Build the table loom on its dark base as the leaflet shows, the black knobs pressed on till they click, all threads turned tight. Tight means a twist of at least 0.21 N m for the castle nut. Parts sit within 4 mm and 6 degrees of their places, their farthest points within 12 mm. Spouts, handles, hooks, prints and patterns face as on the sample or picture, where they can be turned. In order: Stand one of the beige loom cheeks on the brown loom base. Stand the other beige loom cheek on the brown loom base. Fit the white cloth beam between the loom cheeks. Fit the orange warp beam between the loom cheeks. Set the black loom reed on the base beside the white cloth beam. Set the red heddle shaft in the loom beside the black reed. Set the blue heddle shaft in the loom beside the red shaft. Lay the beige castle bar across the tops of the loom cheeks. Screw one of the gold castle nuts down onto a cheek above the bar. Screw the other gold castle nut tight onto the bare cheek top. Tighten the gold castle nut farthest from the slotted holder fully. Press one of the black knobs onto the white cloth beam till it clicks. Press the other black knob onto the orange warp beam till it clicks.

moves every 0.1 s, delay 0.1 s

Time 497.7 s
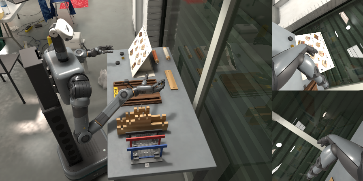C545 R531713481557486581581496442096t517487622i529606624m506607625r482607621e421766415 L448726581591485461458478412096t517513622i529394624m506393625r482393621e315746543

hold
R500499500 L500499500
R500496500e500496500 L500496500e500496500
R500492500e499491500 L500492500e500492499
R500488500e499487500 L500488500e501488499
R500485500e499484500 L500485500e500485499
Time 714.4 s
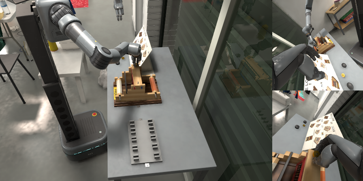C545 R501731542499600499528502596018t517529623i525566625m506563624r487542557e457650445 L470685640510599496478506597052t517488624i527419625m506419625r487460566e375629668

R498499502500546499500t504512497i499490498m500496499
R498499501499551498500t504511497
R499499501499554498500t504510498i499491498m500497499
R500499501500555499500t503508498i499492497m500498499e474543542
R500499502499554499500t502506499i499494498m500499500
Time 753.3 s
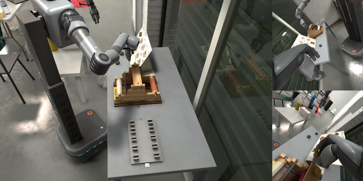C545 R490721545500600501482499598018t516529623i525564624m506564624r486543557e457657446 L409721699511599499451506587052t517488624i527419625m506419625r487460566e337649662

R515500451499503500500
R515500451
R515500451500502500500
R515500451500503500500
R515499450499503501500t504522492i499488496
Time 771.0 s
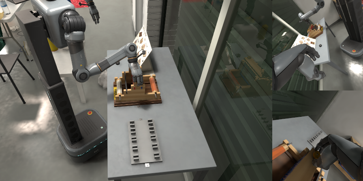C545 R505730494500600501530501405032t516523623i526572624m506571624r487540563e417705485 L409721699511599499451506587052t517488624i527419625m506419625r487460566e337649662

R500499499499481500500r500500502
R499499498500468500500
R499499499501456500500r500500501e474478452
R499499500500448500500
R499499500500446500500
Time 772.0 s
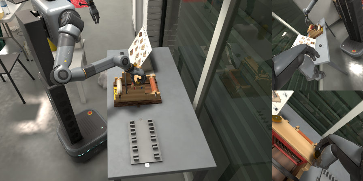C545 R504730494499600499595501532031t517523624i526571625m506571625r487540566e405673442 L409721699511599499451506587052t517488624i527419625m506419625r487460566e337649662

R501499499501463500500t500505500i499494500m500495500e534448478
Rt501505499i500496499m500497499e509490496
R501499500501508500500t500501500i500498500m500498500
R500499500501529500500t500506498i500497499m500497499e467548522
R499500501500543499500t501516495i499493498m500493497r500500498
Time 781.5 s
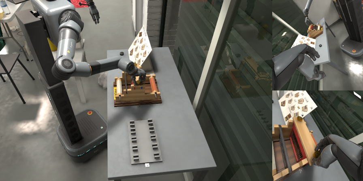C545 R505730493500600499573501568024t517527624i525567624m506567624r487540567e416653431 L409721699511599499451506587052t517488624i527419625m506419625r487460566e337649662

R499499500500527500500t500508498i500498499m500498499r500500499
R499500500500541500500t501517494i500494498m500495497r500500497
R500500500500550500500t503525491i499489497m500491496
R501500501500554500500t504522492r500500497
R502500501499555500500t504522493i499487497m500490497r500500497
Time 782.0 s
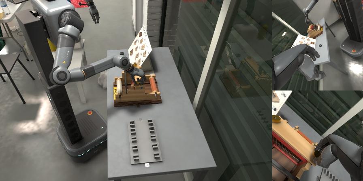C545 R504731494499600500599501510018t516531622i525566624m506564623r487540564e403677445 L408721699511599499451506587052t517488624i527419625m506419625r487460566e337649662

R502499501499555500500i499487496r500500497
R502500501499555499500r500500497
R502500500499554499500t504521493i499489497m500492497r500500497e529530549
R502500500500550500500t503513496i499494498m500496498r500500499e536520536
R502500500500542500500t501502500i500499500m500499500r500500501
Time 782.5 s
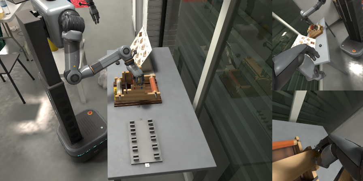C545 R505730494500600500562501421018t515530623i525565624m506563623r487540559e407700475 L409721699511599499451506587052t517488624i527419625m506419625r487460566e337649662

R502500500499529500500t500499500i500501500m500501500r500500502
R501500500499515500500t500499500i500502500m500502500
Rt501499500i500503500m500502500
Rt501498500i500503500m500502500
Rt501494500i501505500m500506500r500500502
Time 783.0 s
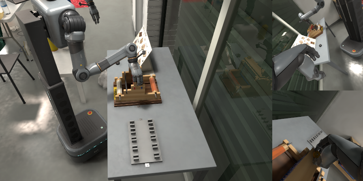C545 R505730495499600500530500405023t515527623i525567624m506566624r487540561e417705486 L409721699511599499451506587052t517488624i527419625m506419625r487460566e337649662

Rt501493500r500500504
Rt501496500m500505501r500500504
R500499500500493500500r500500503
R500498500500481500500r500500502e489493477
R499499499500468500500
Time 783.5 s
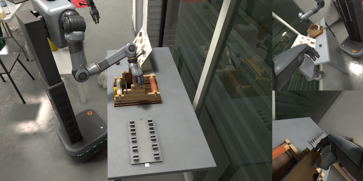C545 R506730495499600500538500407035t516521623i526572624m506572625r487540565e416705485 L409721699511599499451506587052t517488624i527419625m506419625r487460566e337649662

R499499499500456500500
R499499499500448500500e473469445
R499499499501446500500
R499499500501446500500e484455445
R500499500501446499500
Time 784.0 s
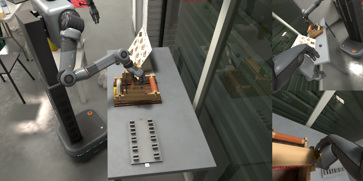C545 R505730494499600500596501471035t517521623i526572624m506572625r487540566e404691460 L409721699511599499451506587052t517488624i527419625m506419625r487460566e337649662

R500500500501446499500t500505500i500496500m500495500
R500499500501447500500
R501499499501452500500m500495500
R502499499501462500500t500504500i500496500m500495500e535448478
Re509490496
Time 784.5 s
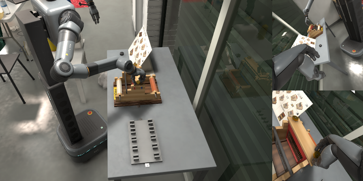C545 R505730493499600499578501562026t517525623i525568624m506567625r487540566e413658433 L409721699511599499451506587052t517488624i527419625m506419625r487460566e337649662

R501499500500508499500t500504500i500496500
R499499500500529500500t501508498m500497498r500500499
R499500501500543500500t502517495i500494498m500493497r500500497
R500500500500550500500t503524492i499489496m500489495
R501500501500553499500t503522492r500500497
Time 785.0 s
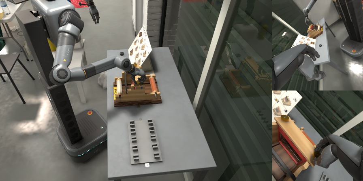C545 R505730494499600500596501528019t516530623i525566624m506564624r487540564e405671441 L408721699511599499451506587052t517488624i527419625m506419625r487460566e337649662

R502500501499554499500t503522492i499486496m500488495r500500497
R501500501500554500500t504523492m500489496
R501500501500554500500r500500497e522537552
R502500500499554500500t504522492i499488496e533528544
R502500500499550500500t502513497i499493498m500494498r500500499e537519534
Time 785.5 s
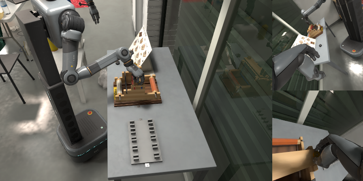C545 R505730494500600501574501433018t516530623i525565624m506562624r487540560e404698470 L409721699511599499451506587052t517488624i527419625m506419625r487460566e337649662

R501500500500540500500t500502500i500499500m500499500r500500501
R501500500500527500500t500499500i500501500m500501500r500500502
R501500500499513501500t501499500i500502500m500502500
Rt501499500i500503500m500502500
Rt501498500i500503500m500502500
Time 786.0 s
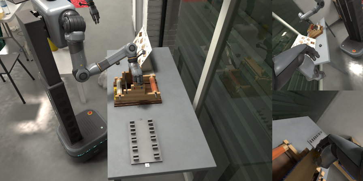C545 R505730494500600500530500405023t515527623i525567624m506565624r487540561e417705485 L409721699511599499451506587052t517488624i527419625m506419625r487460566e337649662

Rt501494500i500505500m500507500r500500502
Rt501494500r500500503
R500500500500499500500t501496500r500500504
R500500500500489500500r500500503e493496485
R500500500500476500500r500500502
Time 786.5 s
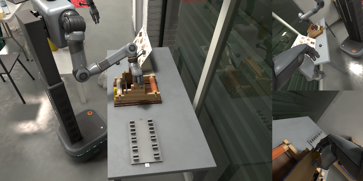C545 R506730495500600500533500406034t516521623i526572624m506572624r487540565e417705485 L409721699511599499451506587052t517488624i527419625m506419625r487460566e337649662

R499499498501462500500
R499499498501451500500e471473447
R499499499500447499500
R499499500500447499500e480458445
R499499500501446500500
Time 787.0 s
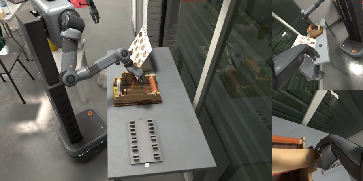C545 R505730494500600499592500460035t517521623i526572624m506572624r487540566e405693462 L409721699511599499451506587052t517488624i527419625m506419625r487460566e337649662

R500500501501446500500t500502500i500499500m500498500
R500499500501446500500t500505500i500496500m500495500
R500499499501448500500e535423453
R501499499501456499500t500504500i500496500m500495500e539432468
R502499499501468499500t500503500i500496500m500496500e527463487
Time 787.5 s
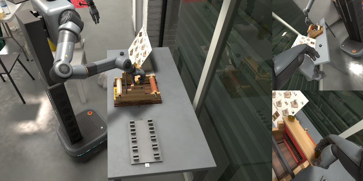C545 R504730493499600499584501555027t517525623i526569624m506568625r487540566e411661434 L409721699511599499451506587052t517488624i527419625m506419625r487460566e337649662

R501499500501493500500t500503500i500496500m500501500e498506502
R500499500500518500500i500499500m500499500
R499499500500535500500t501511497i500497499m500495498r500500498
R500500500500546500500t502520494i499492497m500490496r500500497
R501500500500552500500t503523492i499488496m500488495
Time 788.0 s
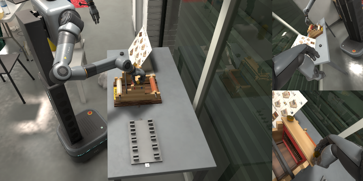C545 R504730494499600501592500539020t516529623i525566624m506565624r487540565e408666437 L409721699511599499451506587052t517488624i527419625m506419625r487460566e337649662

R502500500499554500500t503520493r500500497
R502500500499554500500t503522493i499487497m500488496r500500497
R501500500499554500500m500489496
R501500500499554500500r500500497e525534550
R501500500500553500500t503519494i499490497m500491497e533525543
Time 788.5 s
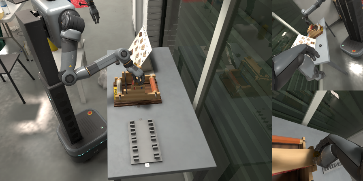C545 R505730494500600501581501442018t516530623i525565624m506563624r487540561e403696467 L409721699511599499451506587052t517488624i527419625m506419625r487460566e337649662

R501500500500546500500t501508498i500496499m500496499r500500499e532518537
R501500500499535501500t500499500i500501500m500500499r500500502
R501500499499521501500t500499500m500501500
Rt500498500i500502500m500501500
Rt501498500i500502500m500502500
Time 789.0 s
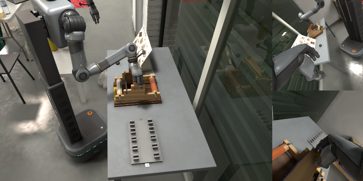C545 R505730494500600500530501405022t516527623i525566625m506565624r487540561e416705486 L409721699511599499451506587052t517488624i527419625m506419625r487460566e337649662

Rt501496500i500504500m500505500
R500500500t501494500i500505500m500507500r500500503
Rt500496500r500500504
R500500500500496500500r500500504
R500500500500485500500t500499500
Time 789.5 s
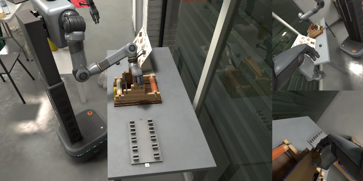C545 R505730494500600500531500405034t517522623i526572625m506572624r487540564e417705486 L409721699511599499451506587052t517488624i527419625m506419625r487460566e337649662

R499500499500472500500r500500502e482489469
R499499499500459499500
R499499499500450500500e473472446
R499499499500447500500
R500499500501446500500e482457445
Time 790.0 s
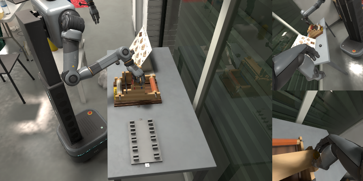C545 R505730494499600499585501447035t517521623i526572625m506573624r487540567e407697467 L409721699511599499451506587052t517488624i527419625m506419625r487460566e337649662

R500499500501446500500
R500499500501446499500t500503500i500496500m500496500e505442447
R500499500501446499500t500504500i500495500m500495500
R500499499501449500500t500504500i500495500m500495500
R501499499501459500500t500504500i500495500m500495500e536442473
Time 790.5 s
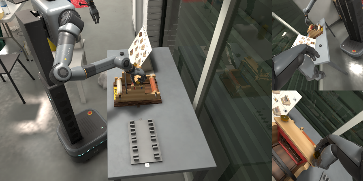C545 R504730494499600499590501545028t517524623i525569625m506569624r487540567e407668438 L409721699511599499451506587052t517488624i527419625m506419625r487460566e337649662

R502499500501475499500m500496500e517479492
R501499500500500499500t500503500e490517506
R499499500500523500500t500505499i500497499m500498499e471542518
R499500500500540500500t501515496i499493497m500494497r500500497
R500500500500549500500t503523493i499488496m500489495
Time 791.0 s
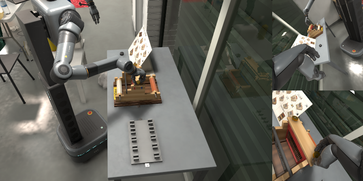C545 R505730494500600500582500557022t517526623i525565625m506565625r487540567e410663435 L409721699511599499451506587052t517488624i527419625m506419625r487460566e337649662

R501500500500552500500t503522492i499488496m500488495r500500497
R501500500500553500500t503522493i499487496m500487495r500500497
R501500500500554500500r500500497
R501500500499554500500r500500497e519537552
R500500500499554500500r500500497e531528542
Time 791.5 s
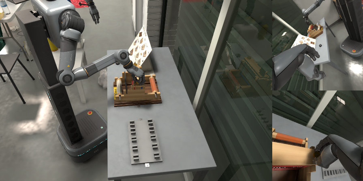C545 R505730494500600501589501455018t516529623i525563624m506564624r487540562e401694464 L409721699511599499451506587052t517488624i527419625m506419625r487460566e337649662

R500500500500552500500t502515496i499492498m500492497r500500499e537520534
R501500500500543500500t501504499i500498499m500498499r500500501
R500500500499531501500t500499500i500501500m500501500r500500502
R500500500499517501500t500499500m500501500
Rt500498500i500501500m500501500
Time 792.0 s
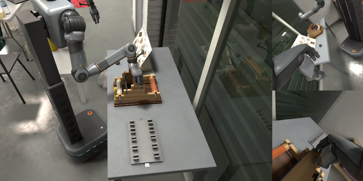C545 R505730495500600501532501405021t516528623i525565624m506566624r487540561e416704484 L409721699511599499451506587052t517488624i527419625m506419625r487460566e337649662

Rt500498500i500502500m500502500
Rt501494500i501506500m500506500r500500501
Ri501507500m500506500r500500503
Rr500500504
R500500500500493500500i500502500e496497489
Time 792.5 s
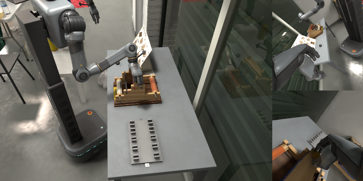C545 R505730494500600500530500405034t517522623i526572624m506572624r487540563e417705486 L409721699511599499451506587052t517488624i527419625m506419625r487460566e337649662

R500499500500481500500r500500502
R499499499500468500500
R499499498500456500500r500500501e473477452
R498499499500448500500
R499499500501446500500
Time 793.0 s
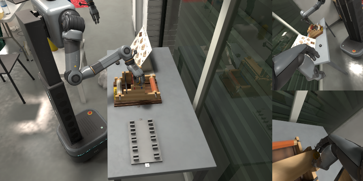C545 R505730494499600500569500428035t517521623i526573624m506573624r487540566e409699471 L409721699511599499451506587052t517488624i527419625m506419625r487460566e337649662

R500499500501446499500e485455445
R500499500501446499500
R500500500501446500500t500504500i500496500m500495500
R500499500501446500500e528427451
R500499499501452499500i500496500m500495500
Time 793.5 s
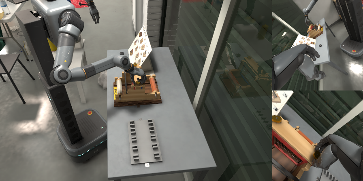C545 R505731494499600500598501522034t517522623i526572624m506572624r487540567e405673442 L409721699511599499451506587052t517488624i527419625m506419625r487460566e337649662

R501499499501462499500t500503500i500496500m500495500e535448480
Rt500503500i500496500e509491497
R501499500500508500500i500496500
R499499500500530500500t500501500i500501500
R499499500500543500500t501509498i500497499m500496498r500500498
